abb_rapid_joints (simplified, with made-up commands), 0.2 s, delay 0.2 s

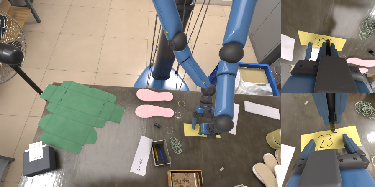R joints -46 32 32 -56 -43 85, 584 132 19, 75 -3 -66, -4 -100 0, 94. L joints -11 44 34 1 -84 8, 628 110 73, -11 1 -99, -4 -100 0, 16. Torso joints 715. Base. Camera 882 -271 973, -47 4 -88, -1 100 5
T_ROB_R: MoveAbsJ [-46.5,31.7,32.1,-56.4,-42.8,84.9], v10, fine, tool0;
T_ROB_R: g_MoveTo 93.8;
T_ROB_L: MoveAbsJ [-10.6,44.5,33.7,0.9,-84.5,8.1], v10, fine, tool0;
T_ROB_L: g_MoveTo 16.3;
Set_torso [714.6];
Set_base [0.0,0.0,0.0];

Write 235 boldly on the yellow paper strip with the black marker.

T_ROB_R: MoveAbsJ [-46.3,32.5,30.0,-56.5,-42.0,85.6], v50, fine, tool0;
T_ROB_L: MoveAbsJ [-10.5,40.8,40.1,0.7,-87.6,8.0], v150, fine, tool0;
T_ROB_L: g_MoveTo 0.0;
Set_base [0.0,0.2,0.0];
